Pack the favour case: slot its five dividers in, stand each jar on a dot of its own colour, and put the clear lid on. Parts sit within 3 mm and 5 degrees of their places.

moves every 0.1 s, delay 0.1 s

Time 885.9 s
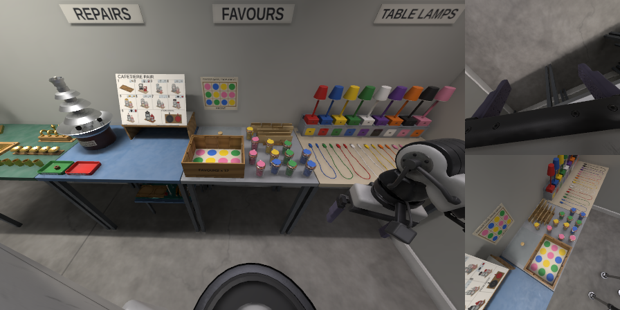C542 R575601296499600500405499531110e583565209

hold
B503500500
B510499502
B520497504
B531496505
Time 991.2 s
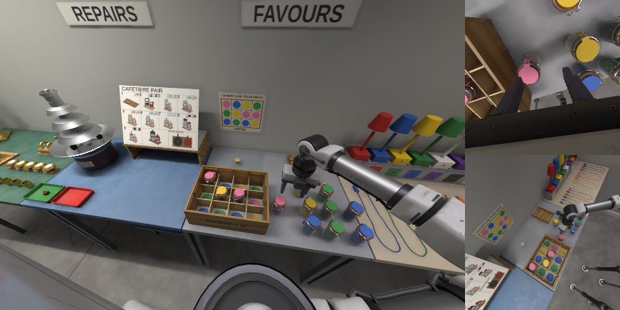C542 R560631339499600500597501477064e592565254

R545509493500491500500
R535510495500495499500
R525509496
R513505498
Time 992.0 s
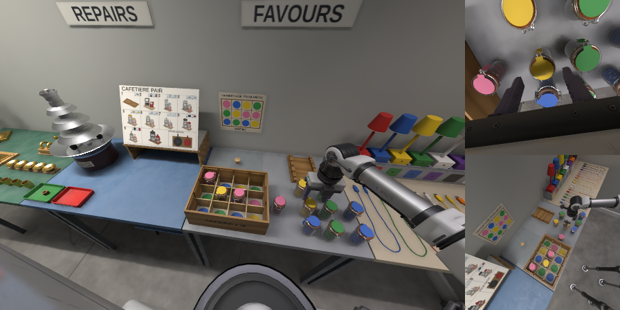C542 R576635336499600500599501486064e593568248

R500508500
R500515500
R500522500
R500523501
R500521501
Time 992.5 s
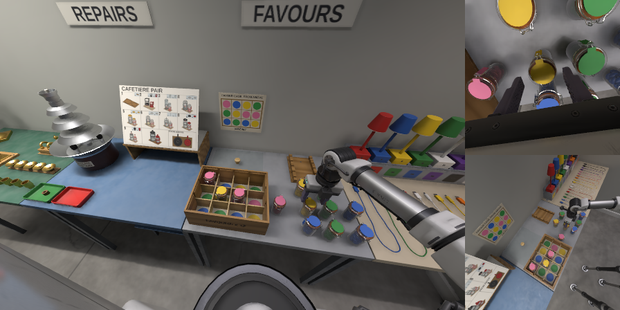C542 R576641336499600500599501486064e593572248

R500516500
R500509500
hold
hold
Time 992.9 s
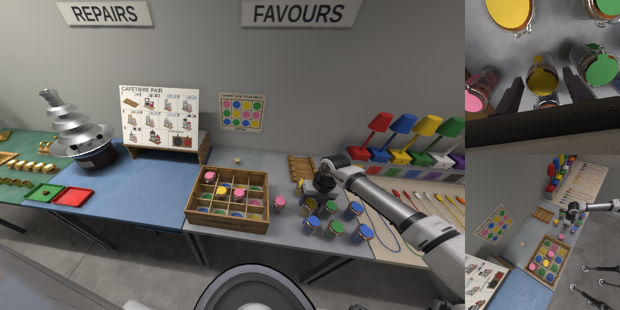C542 R576647337499600500599501486064e593574249

R500500500500500500475
hold
hold
hold
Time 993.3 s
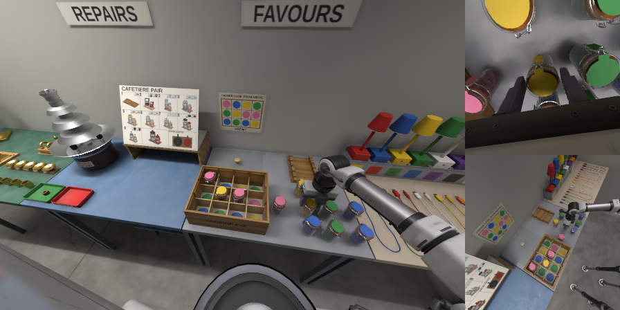C542 R576647337499600500599501486049e593574249

hold
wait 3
R500489500
R500477500
R500462500
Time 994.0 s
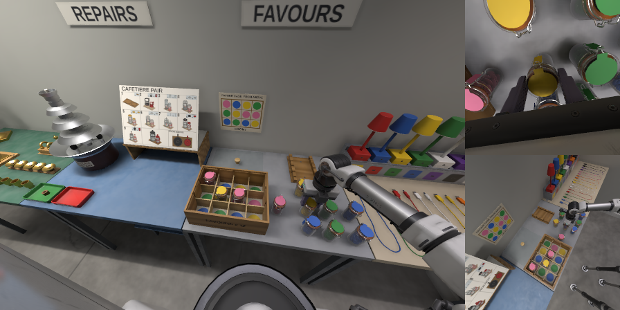C542 R576643337499600500599501486049e593572248

R499452500
R496445502500501500500
R489445505500504500500
R475455511500509500500
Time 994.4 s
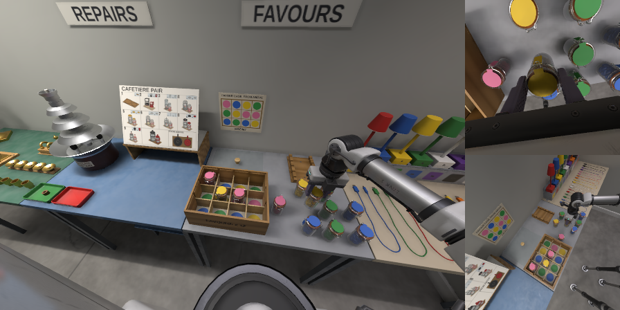C542 R574623338499600500599501483049e591561248

R461468517500514500500
R450483521499517500500
R446493523500519500500
R445500524500520500500e491492542
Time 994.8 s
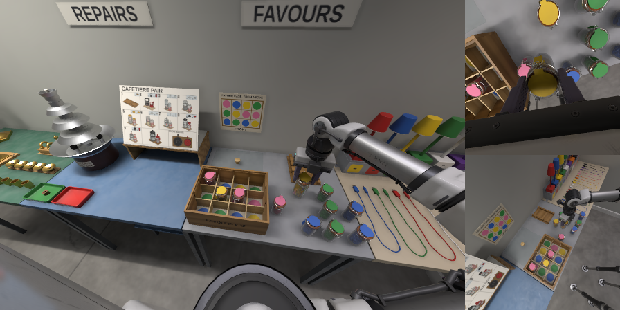C542 R556614345500600499593500462049e589553261

R445501524500520501500
R445500524500520501500
R445499523500520500500
R445500523500520500500e480493545
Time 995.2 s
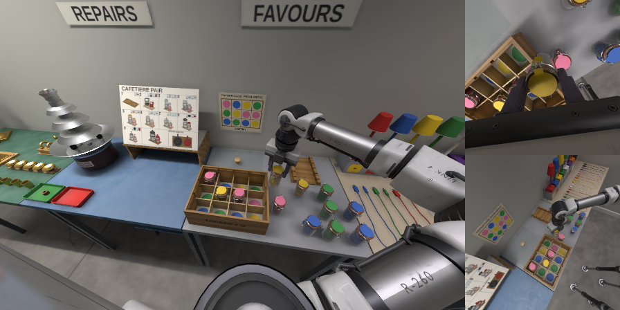C542 R534614354499600499579500438049e583550278

R446500523501520500500e480505547
R449502522501517500500e481511544
R453504520500513500500
R463505516500508500500
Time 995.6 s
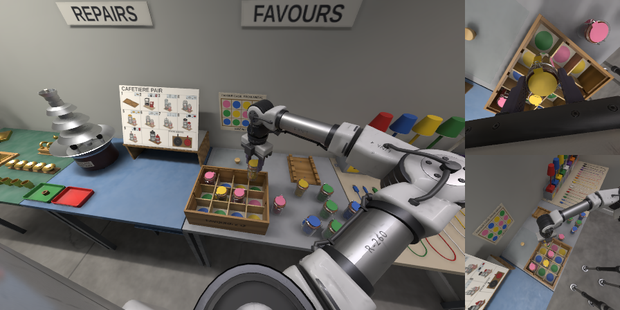C542 R513615363500600499562499422049e574552296

R473505511
R486503506
R495501502
hold
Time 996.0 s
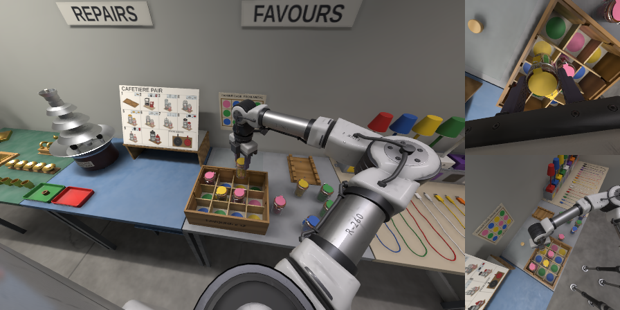C542 R506616366500600499560500420048e570552302

hold
hold
R500510499500500501500
R499522499
R500535499
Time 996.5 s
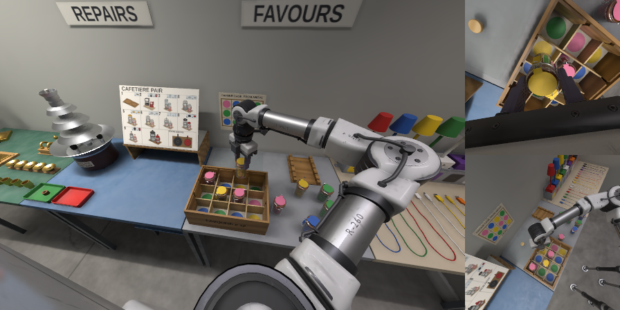C542 R506619366499600499560500420048e571554302

R500540500
R500543499
R500540500
R500533500
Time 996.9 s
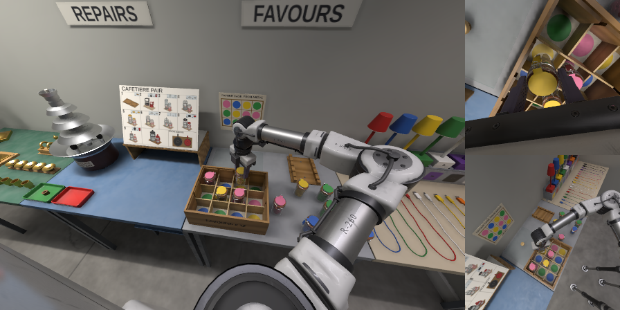C542 R506635365499600499560500420048e571561304

R500524500
R500515500
R500510499500500500510
R500506500500500500506
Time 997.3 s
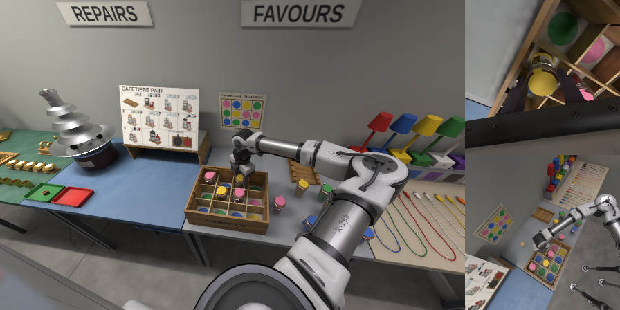C542 R506644365499600499560500420048e571565305

hold
hold
hold
hold
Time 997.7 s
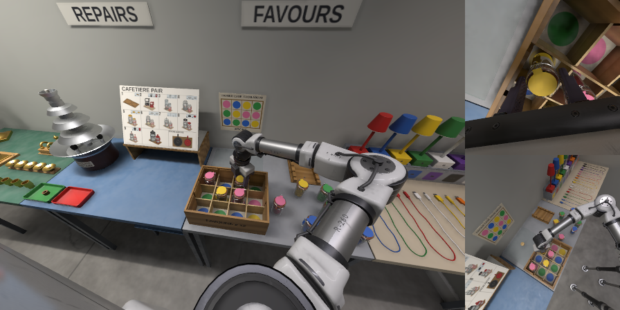C542 R506645365499600499560500420055e571565306

hold
hold
hold
R500489500
R500478500
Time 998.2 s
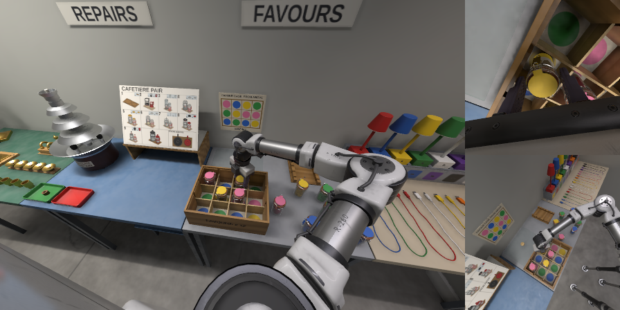C542 R506645365499600499560500420054e571565305

R502465498500501500500
R506460495500503500500
R519466486500508500500e513483476
R534479476500514500503e522488463
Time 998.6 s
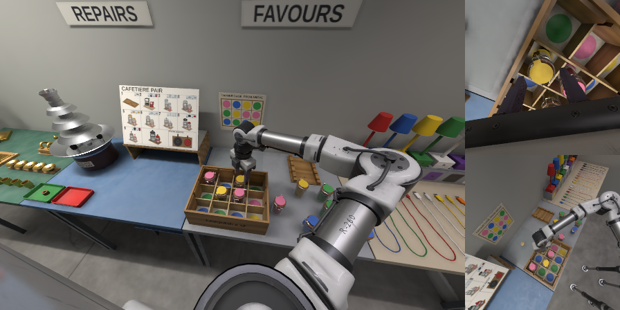C542 R508631364499600500558500418054e573557300

R543493469500517500500e526492454
R546500467499518500504e525494451
R546504467499519500500e522496450
R546504467499519500500e519496448
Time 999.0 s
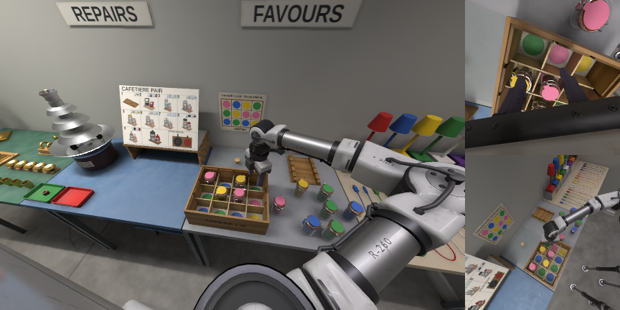C542 R525628352499600500537500407058e584555281

R546504466500519499500e515497448
R545503466500519499503
R545503467500519500500
R546504467499519500500
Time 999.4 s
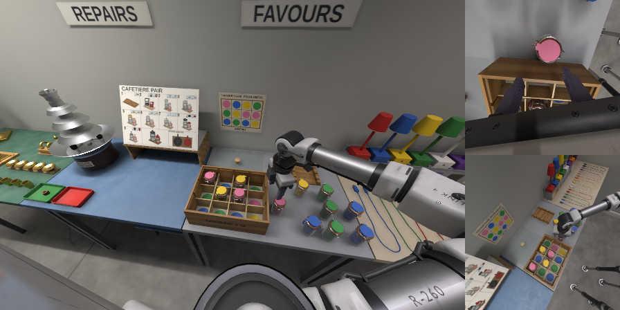C542 R543630339499600500511500401061e589554259

R546504467499519500500
R545504468500518500500
R542506470500514500500
R537509473500511499503
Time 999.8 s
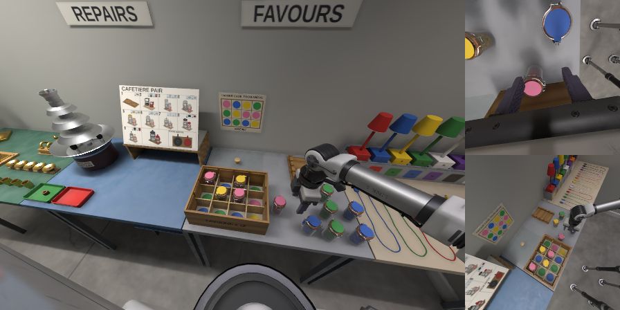C542 R561631326499600500486500401061e589553240

R529510479499506499500
R521509485
R511506492
R504503497500500500500
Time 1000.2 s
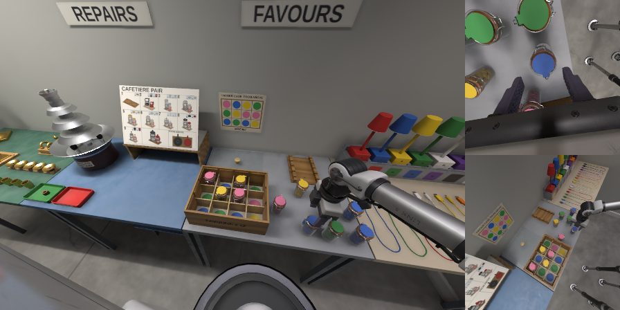C542 R572635318499600500478500402064e588555232

hold
R500500500
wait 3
R500507500
R500514501
